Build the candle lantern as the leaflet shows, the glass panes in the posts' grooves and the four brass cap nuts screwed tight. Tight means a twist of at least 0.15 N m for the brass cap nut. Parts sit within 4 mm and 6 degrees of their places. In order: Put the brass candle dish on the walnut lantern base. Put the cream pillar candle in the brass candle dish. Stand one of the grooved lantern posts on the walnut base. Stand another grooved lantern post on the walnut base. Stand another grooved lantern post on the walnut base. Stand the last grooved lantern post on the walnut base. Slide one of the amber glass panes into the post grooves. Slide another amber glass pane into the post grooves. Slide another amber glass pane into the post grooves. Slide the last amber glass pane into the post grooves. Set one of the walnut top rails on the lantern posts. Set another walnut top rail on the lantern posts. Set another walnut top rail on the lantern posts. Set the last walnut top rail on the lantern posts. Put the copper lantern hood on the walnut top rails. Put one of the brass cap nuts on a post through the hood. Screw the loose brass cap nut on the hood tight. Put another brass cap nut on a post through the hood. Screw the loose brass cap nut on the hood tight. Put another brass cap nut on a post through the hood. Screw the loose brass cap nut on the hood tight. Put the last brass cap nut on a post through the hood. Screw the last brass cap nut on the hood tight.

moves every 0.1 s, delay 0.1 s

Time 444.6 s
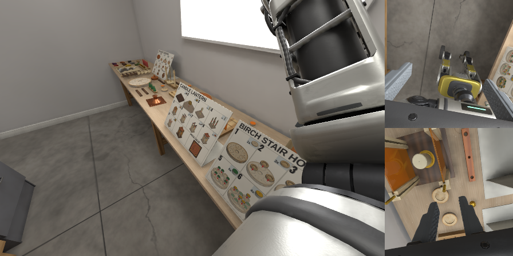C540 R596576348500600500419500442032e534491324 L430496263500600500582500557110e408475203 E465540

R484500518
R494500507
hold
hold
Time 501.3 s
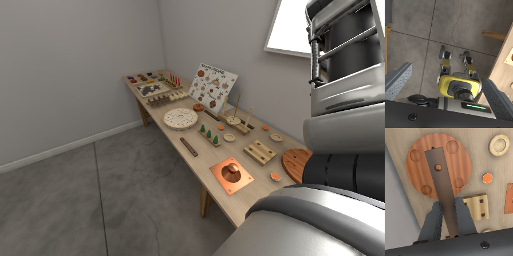C540 R630575336500600500418500443022e563496325 L430494263500600500582500557110e410473203 E465540

B466500500
B461500499
B456500499
B452500500
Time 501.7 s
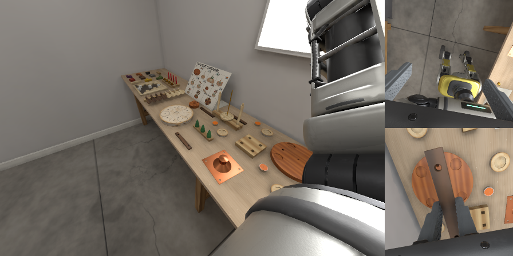C540 R630575336500600500418500443022e563496325 L430494263500600500582500557110e410473203 E465540

B448500500
B445500500
B441500499
B438500499
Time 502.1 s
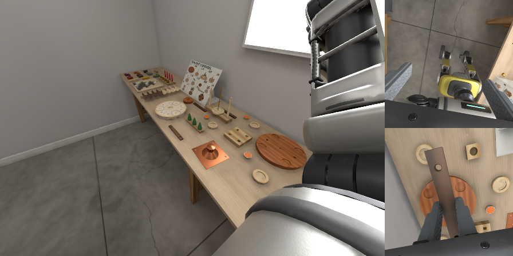C540 R630575336500600500418500443022e563496325 L430494263500600500582500557110e410473203 E465540

B435500500
B432500500
B430500500
B428500499
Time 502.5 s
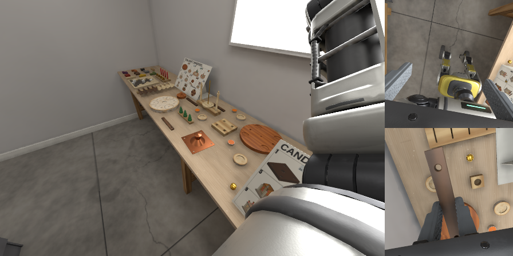C540 R630575336500600500418500443022e563496325 L430494263500600500582500557110e410473203 E465540

B427500499
B426500499
B425500500
B425500500
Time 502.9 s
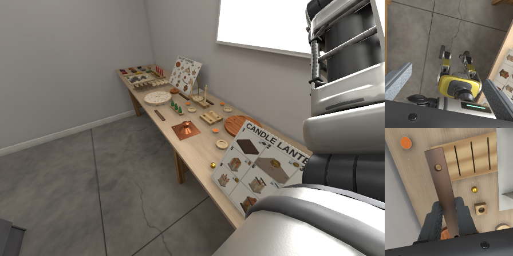C540 R630575336500600500418500443022e563496325 L430494263500600500582500557110e410473203 E465540

B426500500
B427500499
B427500499
B428500499
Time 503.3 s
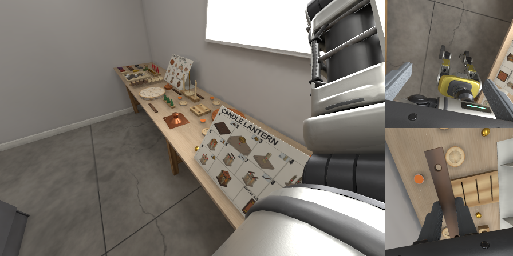C540 R630575336500600500418500443022e563496325 L430494263500600500582500557110e410473203 E465540

B430500500
B433500500
B436500500
B438500499
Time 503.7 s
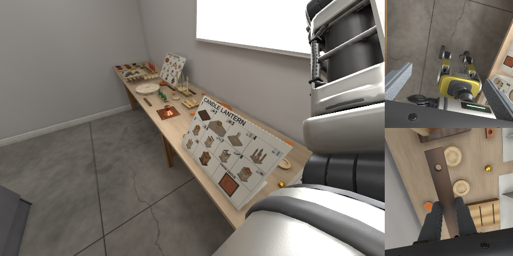C540 R630575336500600501418500443022e563496325 L430494263500600500582500557110e409473203 E465540

B441500499
B445500500
B449500500
B453500500
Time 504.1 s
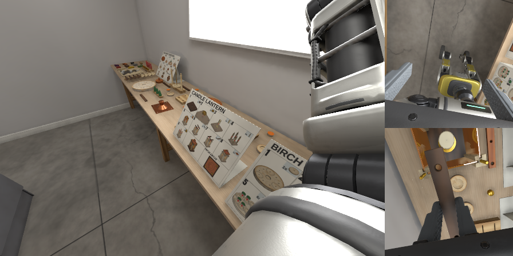C540 R630575336500600501418500443022e563496325 L430494263500600500582500557110e409473203 E465540

B458500499
B462500500
B467500500
B472500500
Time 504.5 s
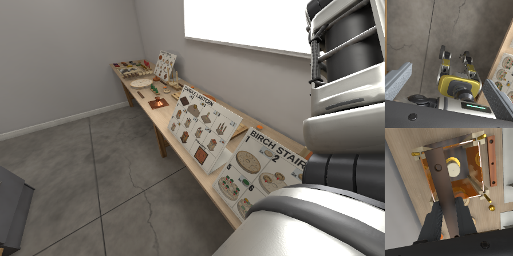C540 R630575336500600501418500443022e563496325 L430494263500600500582500557110e409473203 E465540

B477500499
B483500500
B488500500
B493500500
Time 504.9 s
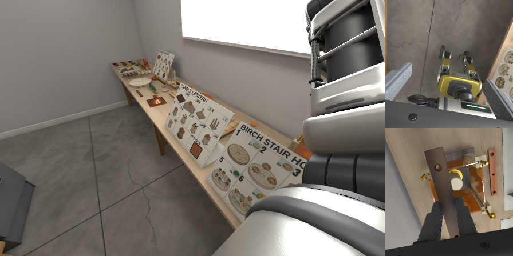C540 R630575336500600501418500443022e562496325 L430494263500600500582500557110e409473203 E465540

hold
hold
hold
hold
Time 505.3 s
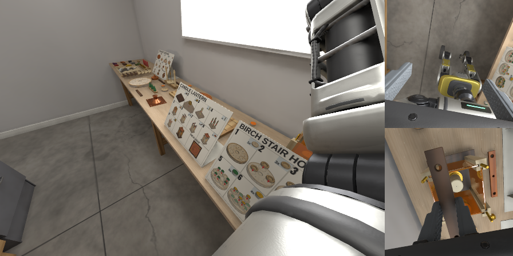C540 R630575336500600500418500443022e563496325 L430494263500600500582500557110e410473203 E465540

hold
R504504508
R508510517
R510513521
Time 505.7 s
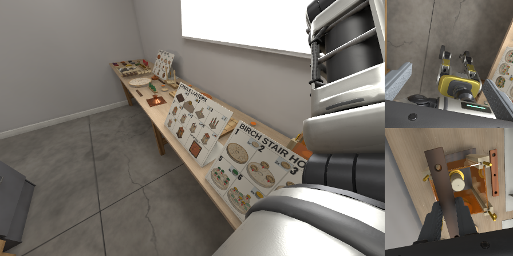C540 R631577339500600500418500443022e565498326 L430494263500600500582500557110e410473203 E465540

R510513521
R508512516
R505510509
R502505504
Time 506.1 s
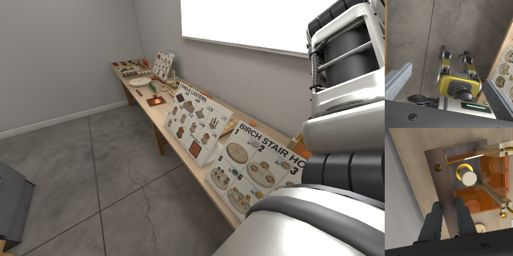C540 R635582346500600500418500443022e569504327 L430494263500600500582500557110e409473203 E465540

hold
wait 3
R499500500
R499502500
R500504500
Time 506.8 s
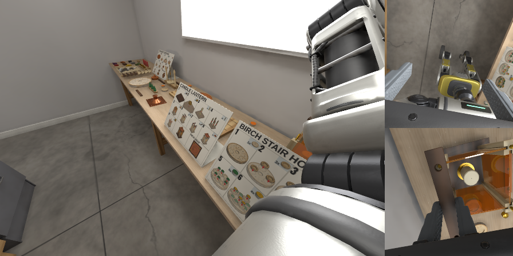C540 R635582346500600501418500443022e569504327 L430494263500600500582500557110e409473203 E465540

R500505500
R500505500
R500506500
R500506500
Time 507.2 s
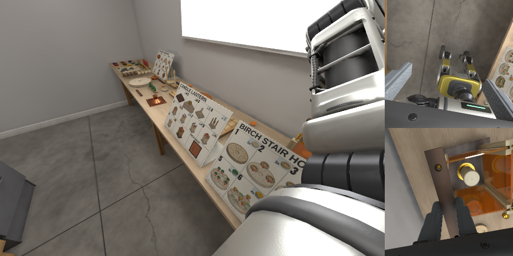C540 R635584346500600500418500443022e570505327 L430494263500600500582500557110e410473203 E465540

R500505500
R500505500
R500505500
R500506500
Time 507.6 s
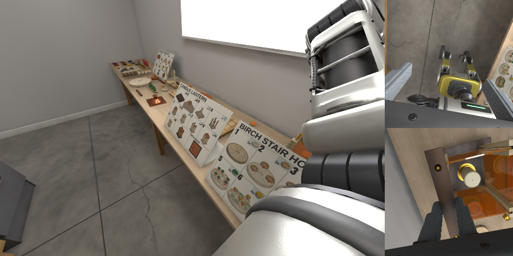C540 R635587346500600500418500443022e570506328 L430494263500600500582500557110e410473203 E465540

R500506500
R500505500
R500505500
R500505500
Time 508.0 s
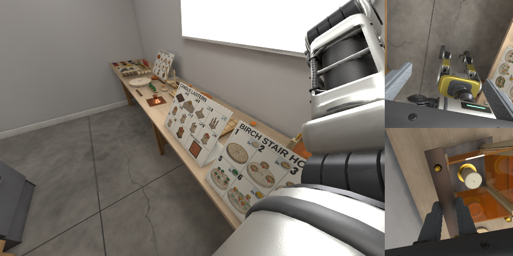C540 R635589346500600500418500443022e571507328 L430494263500600500582500557110e409473203 E465540

R500506500
R500506500
R500505500
R500505500
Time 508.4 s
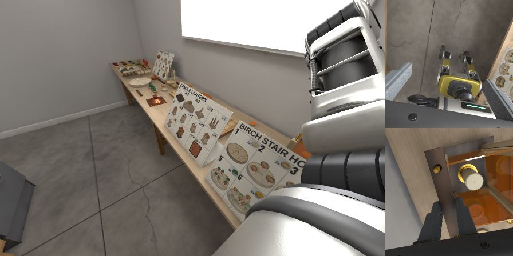C540 R635592346500600500418500443022e571508328 L430494263500600500582500557110e409473203 E465540

R500504500
hold
hold
R500501500500500500519
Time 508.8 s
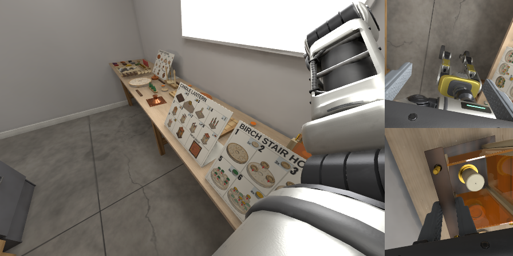C540 R635593346500600501418500443022e571508328 L430494263500600500582500557110e410473203 E465540

hold
hold
hold
R500492500
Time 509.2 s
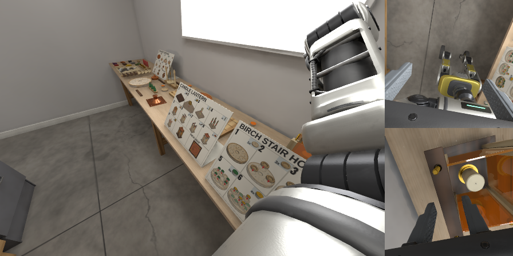C540 R635593346500600501418500443041e571508328 L430494263500600500582500557110e410473203 E465540

R500479500
R499467500
R499461500
R500469500
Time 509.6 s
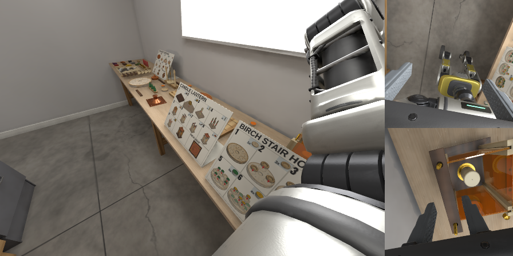C540 R634581346500600501418500443041e568503327 L430494263500600500582500557110e410473203 E465540

R501485500
hold
hold
hold
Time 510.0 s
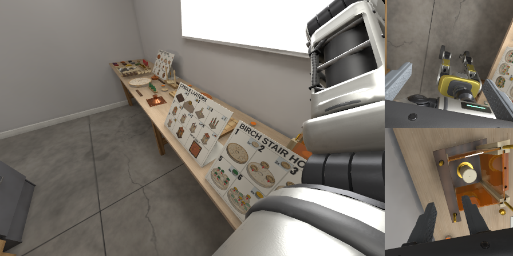C540 R635577346500600501418500443041e568502327 L430494263500600500582500557110e410473203 E465540

hold
hold
R499501501
hold
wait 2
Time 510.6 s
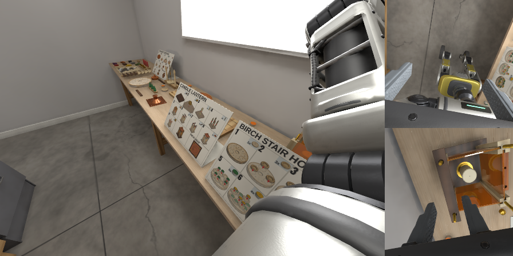C540 R634577347500600501418500443041e568502327 L430494263500600500582500557110e410473203 E465540

B502500500
B509500500
B518500500
B527500500
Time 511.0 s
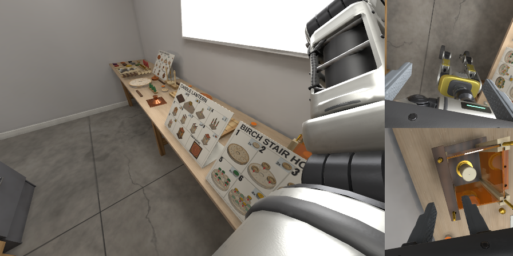C539 R634577347500600501418500443041e567502328 L430494263500600500582500557110e409474203 E465540

B536500501
B544500501
B551500501
B556500500
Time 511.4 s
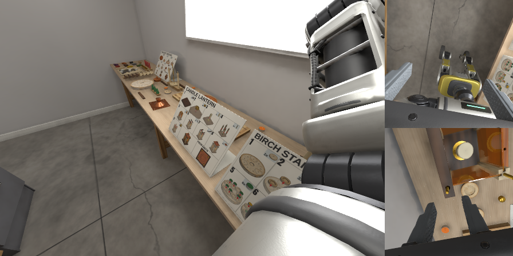C540 R634577347500600501418500443041e568502327 L430494263500600500582500557110e409473203 E465540

B561500500
B565500501
B568500501
B570500501
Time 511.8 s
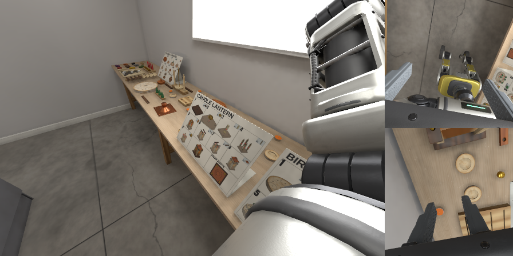C540 R634577347500600501418500443041e568502327 L430494263500600500582500557110e409473203 E465540

B570500501
B568500501
B565500500
B561500500
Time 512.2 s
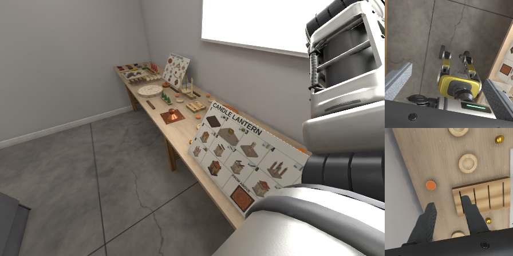C540 R634577346500600500418500443041e568502327 L430494263500600500582500557110e410473203 E465540

B557500501
B551500501
B544500500
B536500500
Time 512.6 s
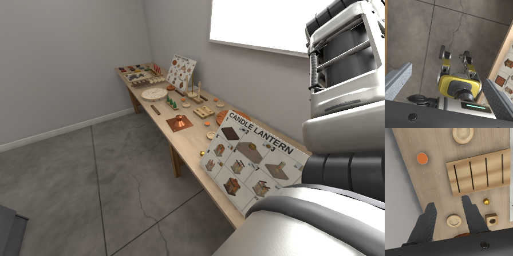C540 R634577346500600500418500443041e568502327 L430494263500600500582500557110e410473203 E465540

B528500501
B519500501
B509500500
hold
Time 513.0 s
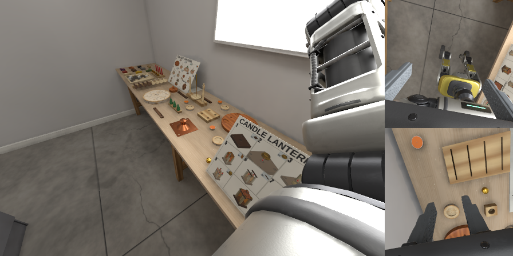C540 R635577346500600500418500443041e568502326 L430494263500600499582500557110e410473203 E465540

hold
hold
hold
hold
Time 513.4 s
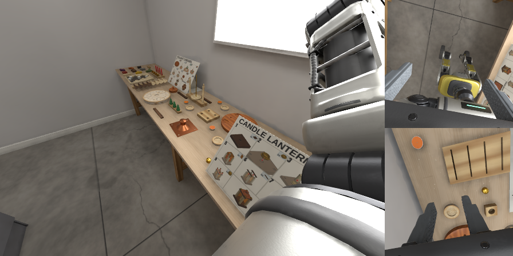C540 R634577346500600501418500443041e568502327 L430494263500600500582500557110e410473203 E465540

hold
hold
B503500500
B509500500
B519500500
